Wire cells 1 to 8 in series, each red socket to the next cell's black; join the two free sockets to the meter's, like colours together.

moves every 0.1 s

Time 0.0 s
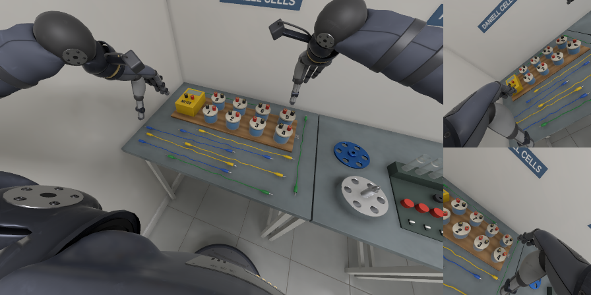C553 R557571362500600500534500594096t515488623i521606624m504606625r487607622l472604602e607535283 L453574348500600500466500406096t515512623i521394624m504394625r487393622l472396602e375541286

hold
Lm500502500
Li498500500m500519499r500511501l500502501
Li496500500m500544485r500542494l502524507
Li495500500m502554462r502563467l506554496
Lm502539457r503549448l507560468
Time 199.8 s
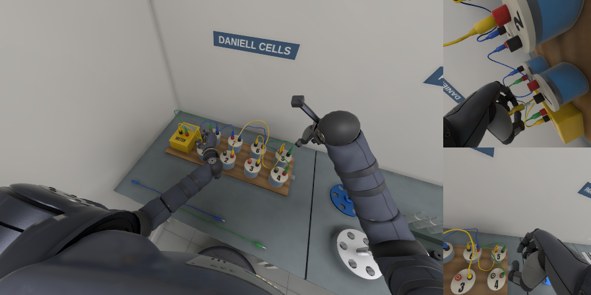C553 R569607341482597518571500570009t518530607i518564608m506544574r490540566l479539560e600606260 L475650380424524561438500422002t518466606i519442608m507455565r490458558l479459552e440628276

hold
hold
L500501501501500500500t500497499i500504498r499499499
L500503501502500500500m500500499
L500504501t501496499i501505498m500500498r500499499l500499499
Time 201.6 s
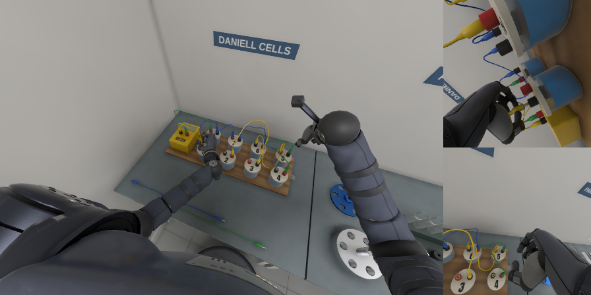C553 R569607341482597518571500570009t518530607i518564608m506544574r490540566l479539560e599606260 L475654381424523561437501422002t518466606i519442608m507455563r490457557l478458551e441628276

L500501499t501490496i501509495
L500503499
L500505499i502510495r500500499
L499507499t501490495i502511494
L499509499t502488494i503513493
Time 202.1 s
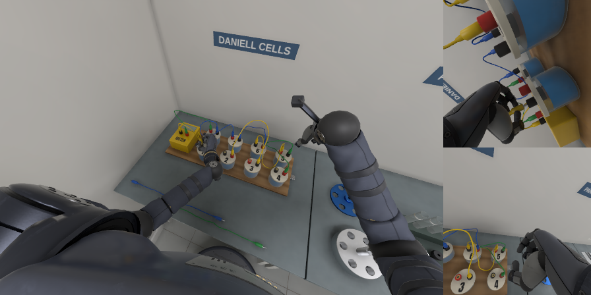C553 R569606341482597519571500570009t518530607i518564608m506544574r490540566l479539560e599606261 L475655380424523561437502422001t517465606i518443608m507455563r490457556l478458551e441628276

L498511499t502486492i503515491
L498511499t503484491i504516490
L498513498t504482490i504518488
L498515498t504481489i504520487
L498513499
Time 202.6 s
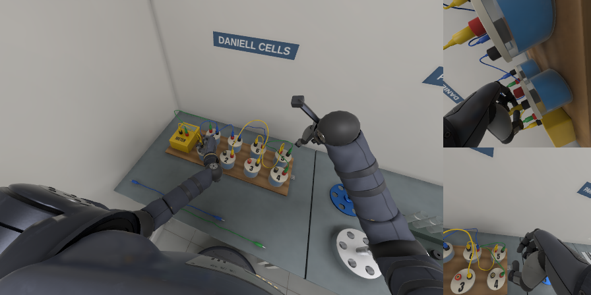C552 R569606341482597519571500570009t518530607i518564608m506544574r490540566l479539560e599606261 L474658381424522561437502422000t516463605i518443608m507455563r490457556l478458551e441628277

hold
L498508499
L499505500
L499503500
L499502500
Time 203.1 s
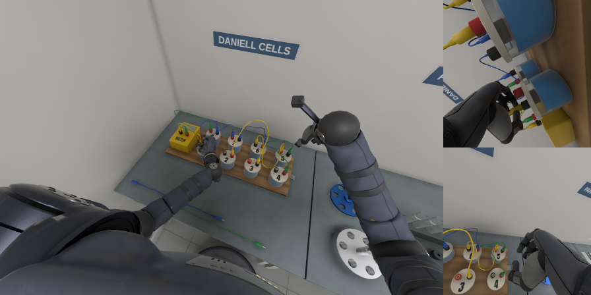C553 R569607341482597519571500570009t518530607i518564608m506544574r490540566l479539560e599606261 L474658380424523561437502422000t516464605i519443608m507455563r490457556l478458551e441628276

L499502500
L499502500
hold
L499502500
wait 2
L499499500t503485491i503516490m500500499
L499497500t502490495i502511494
L499497500t501496498i501504498m500499500
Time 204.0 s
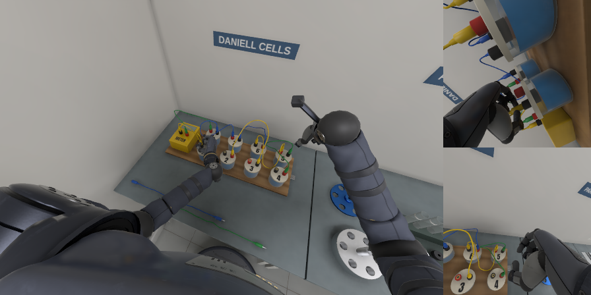C553 R569607341482597518571500570009t518530607i518564608m506544574r490540566l479539560e599606260 L474657380424523561437501422000t517464605i519443608m507455562r490457556l478458551e441628275

L500496499t499501500i499500500m500500501
L505492496500500501500t499502500i499499500
L508487491t499503500i499498499
L503486484t500504500i500496499
L494485477499500500500i499495499m500501505r500502503l501502502
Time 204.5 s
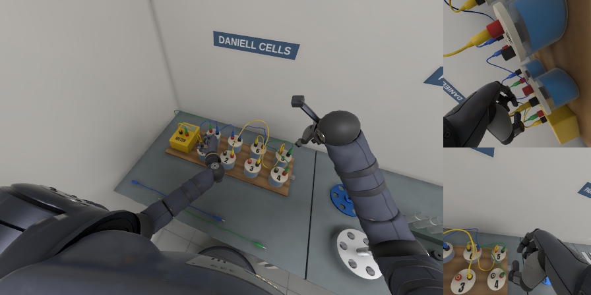C553 R569606341482597518571500570009t518530607i518564608m506544574r490540566l479539560e599606260 L476653376424522561437501422006t516468606i519439608m507455563r490457556l478458551e441629273

L485481469499499499500i499497500m500500506r500503504l500501503
L479477462498498498500m500500506r500500505l500502506
L475475459496497495500m500500506r500500503
L472475459494496493500r500500502l500500503
L468478460493495492500r500500502l501500502
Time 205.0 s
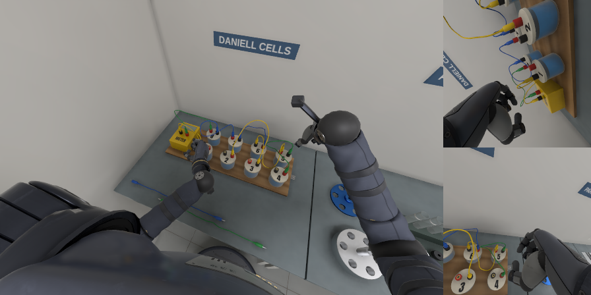C553 R569606341482597518571500570009t518530607i518564608m506544574r490540566l479539560e600606260 L465641357424532557440500420008t517470606i518436608m507456573r490459562l478461557e429628257

L465481463493495491500m500500501r500500502e470488470
L459485467494495491500r500500502e465483473
L454489472494495491500r500500502l500500501
L450494478494495491500
L448499485494495491500r500501501
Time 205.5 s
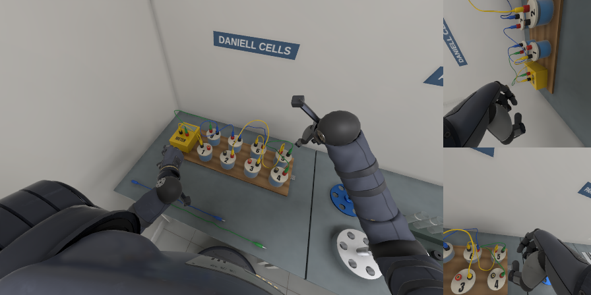C553 R569606341482597518571500570009t518530607i518564608m506544574r490540566l479539560e600606260 L443634339427551546447500415008t517470606i518436608m507456574r490459565l478461559e409617241

L447506492494495491500r500501501
L447511498494495490500
L448516501494495490500
L449520503494495490500
L453526503495495490500
